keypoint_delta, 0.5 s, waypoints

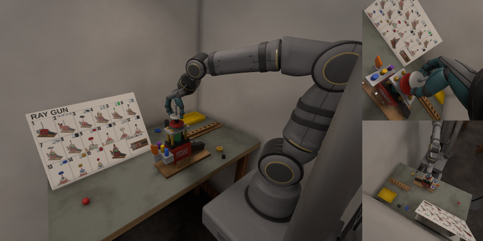R -29 267 593, 3 100 6, -73 -2 69, 42, tips 12 10 104, 20 64 105, 5 64 105. Base. Camera 507, -1 45 89, 100 3 0

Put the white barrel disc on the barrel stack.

R500510499489500511510501491t500510499i500496499m500494498 B500500500
